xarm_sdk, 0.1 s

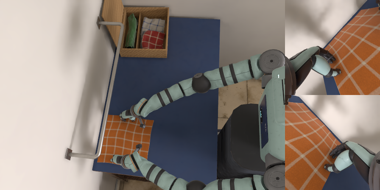R 700 -46 13, 0 3 -100, 100 -2 0, 30, tips 13 18 104, 18 61 106, 4 60 105. L 708 169 13, 0 -4 -100, -100 3 0, 30, tips 13 -18 105, 18 -60 105, 3 -60 105. Base. Camera 453 345 1364, 13 -37 -92, -99 -12 -9
right.set_servo_cartesian([700.4, -46.2, 12.6, 180.0, -1.8, 88.9])
right.set_gripper_position(317)
right.move_thumb(12.6, 17.9, 104.1)
right.move_index(17.6, 60.7, 105.5)
right.move_middle(3.7, 60.3, 104.7)
left.set_servo_cartesian([708.4, 168.7, 13.1, -179.9, -2.2, -91.8])
left.set_gripper_position(312)
left.move_thumb(13.0, -18.2, 104.6)
left.move_index(17.6, -60.4, 105.3)
left.move_middle(3.4, -60.4, 105.0)
base.move(0.0, 0.0, 0.0)

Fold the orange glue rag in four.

right.set_servo_cartesian([699.7, -46.4, 8.8, 180.4, -1.9, 88.9])
right.set_gripper_position(288)
right.move_thumb(12.5, 19.8, 105.1)
right.move_index(17.5, 57.6, 105.5)
right.move_middle(3.6, 58.2, 105.7)
left.set_servo_cartesian([708.8, 169.0, 12.0, -180.1, -2.2, -91.7])
left.set_gripper_position(269)
left.move_thumb(13.0, -22.2, 104.6)
left.move_index(17.6, -57.4, 105.3)
left.move_middle(3.4, -58.4, 105.0)
base.move(0.0, 0.2, 0.0)
